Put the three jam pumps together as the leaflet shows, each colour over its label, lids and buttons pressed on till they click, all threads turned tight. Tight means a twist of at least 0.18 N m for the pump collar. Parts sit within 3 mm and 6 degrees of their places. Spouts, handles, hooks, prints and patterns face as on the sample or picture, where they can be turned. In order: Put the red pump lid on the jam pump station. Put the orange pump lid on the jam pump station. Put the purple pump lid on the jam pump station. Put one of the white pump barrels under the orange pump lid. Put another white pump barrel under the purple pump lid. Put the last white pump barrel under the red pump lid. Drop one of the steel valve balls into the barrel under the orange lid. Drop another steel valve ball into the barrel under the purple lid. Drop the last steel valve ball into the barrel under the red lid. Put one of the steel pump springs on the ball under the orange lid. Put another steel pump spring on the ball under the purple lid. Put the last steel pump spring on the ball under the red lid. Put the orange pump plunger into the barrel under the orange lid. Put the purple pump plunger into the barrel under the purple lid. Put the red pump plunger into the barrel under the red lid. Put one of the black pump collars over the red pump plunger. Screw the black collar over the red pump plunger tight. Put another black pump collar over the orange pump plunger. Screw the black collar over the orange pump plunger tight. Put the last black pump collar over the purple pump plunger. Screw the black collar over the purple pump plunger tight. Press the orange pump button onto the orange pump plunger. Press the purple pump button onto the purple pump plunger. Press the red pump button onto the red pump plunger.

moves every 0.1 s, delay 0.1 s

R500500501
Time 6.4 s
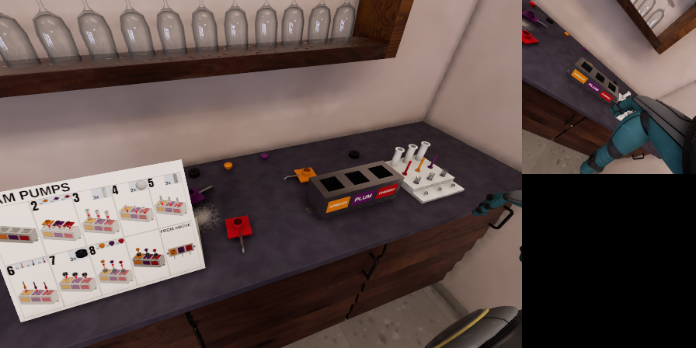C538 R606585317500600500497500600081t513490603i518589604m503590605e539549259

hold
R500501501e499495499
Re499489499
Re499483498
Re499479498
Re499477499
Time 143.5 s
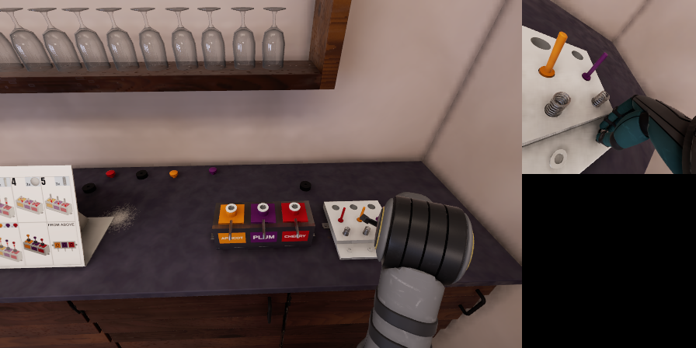C538 R602658361500600500585500552006t513529605i517547605m503547606e548560297

hold
hold
R499491501
R498480501500499500500
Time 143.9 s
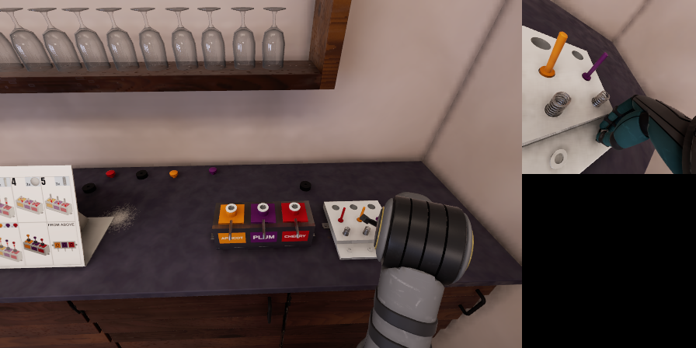C538 R602658361500600500585500552005t513529605i518547605m503548606e548559296

R492462503500497500500
R485449503500495500500
R475441505500493500500t500506498i500497499
R467441507500492500500
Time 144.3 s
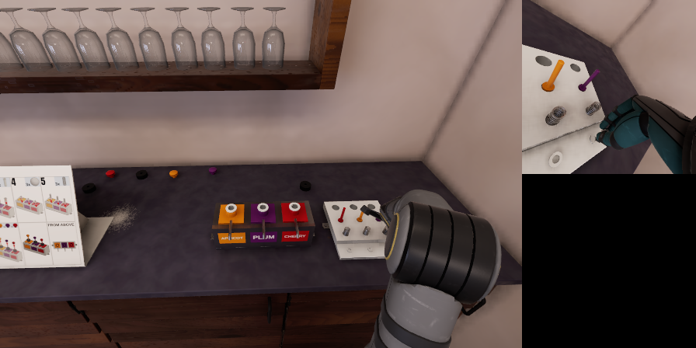C538 R598645362500600500583500556005t513530605i518547605m503548606e547555287

R455450509500492500500t499506498
R444461512499491500500t499507498m501496498
R436474513499492500500t499508498
R431483515500492501500
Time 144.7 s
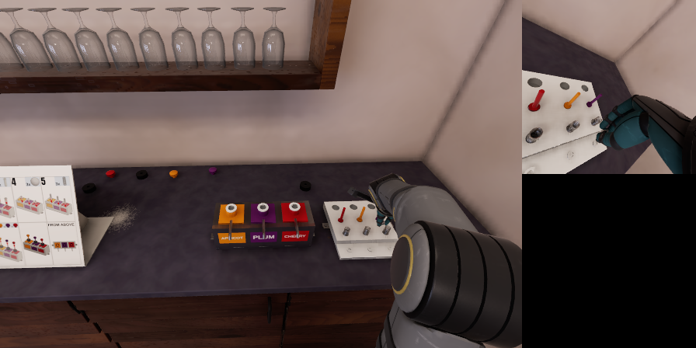C538 R582631365500600500578500563005t513529605i518547605m503548606e543551279

R430489515500492501500t500508498
R429491515500492501500
R429492515500492500500m501495498
R428492515500492500500i499496499
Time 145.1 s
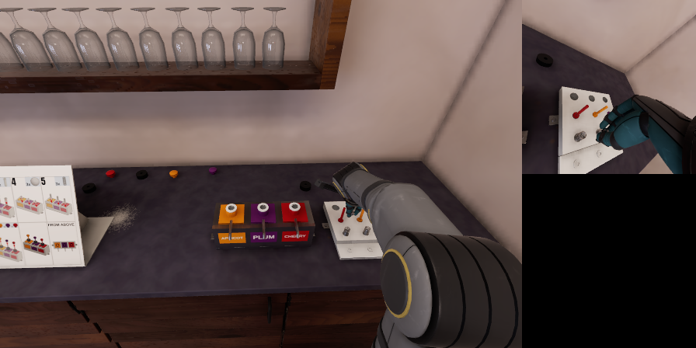C538 R560628370500600500572500569005t513529605i518547605m503548606e539551278

R429492515500492500500t500508498
R430492515500492500500
R437492514500493500500m500495498
R445493512500494500500
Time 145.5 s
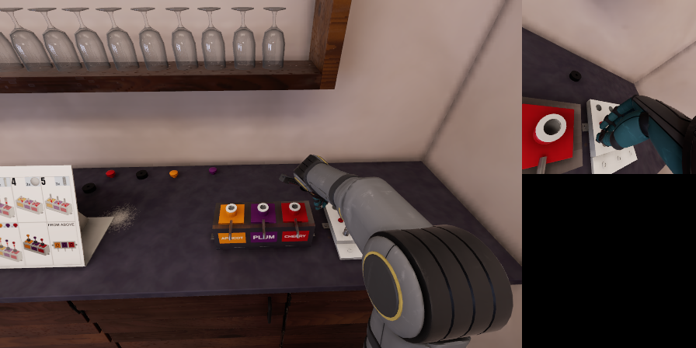C538 R539625375500600500566500575006t513529605i518547605m504548606e536552281

R458494509500495501500
R470496506
R483498504500498501500
R492499502
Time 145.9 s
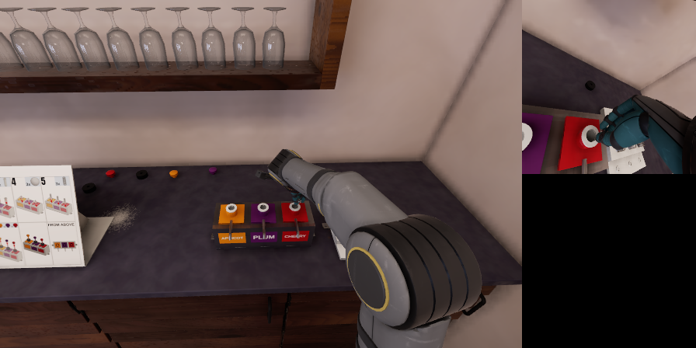C538 R527624378500600500563500578005t513529605i518547605m504548606e534553284

hold
hold
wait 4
R500504500
R500508500
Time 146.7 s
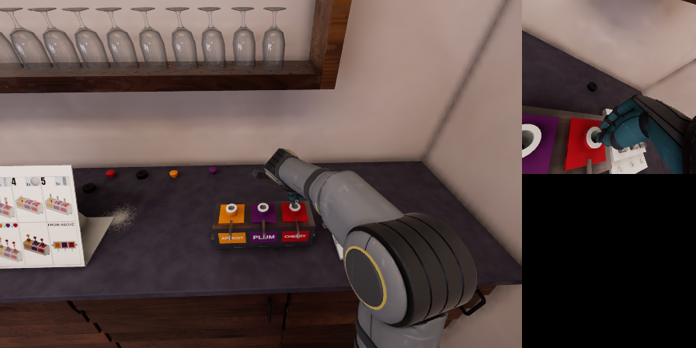C538 R526624378500600500562500578005t513529605i518547605m504548606e534553284

R500511499
R500511499
R500508499
hold
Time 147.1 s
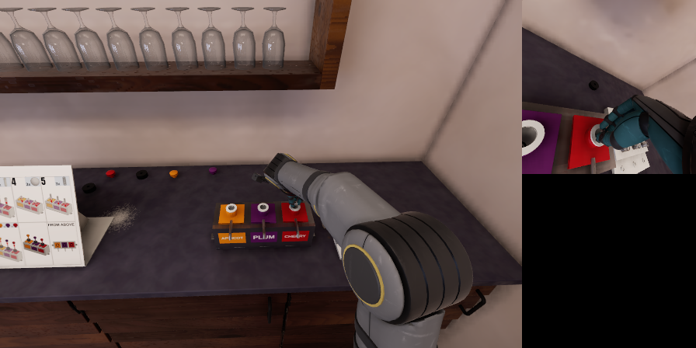C538 R526627377500600500562500578005t513529605i518547605m504548606e534553285

hold
hold
Rt500507498i500497499m500496498
Rt500502500i500499500m500499500
Rt500499500i500501500m500501500
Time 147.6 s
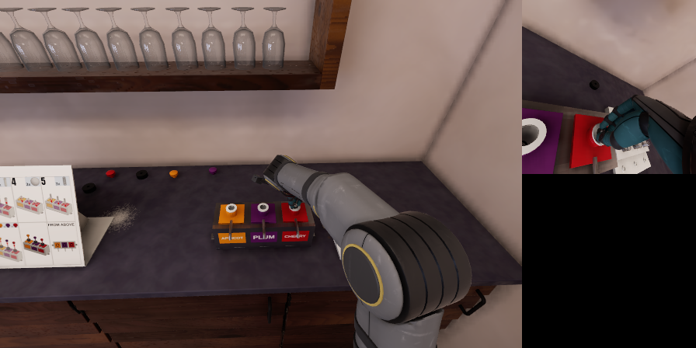C538 R526627377500600500562500578006t513529605i518547605m503548606e534553285

Rt500498500i500501500
Rt500498500i500502500m500502500
Rt500497500i500503500m500503500
Rt500495500i500506500m500507500
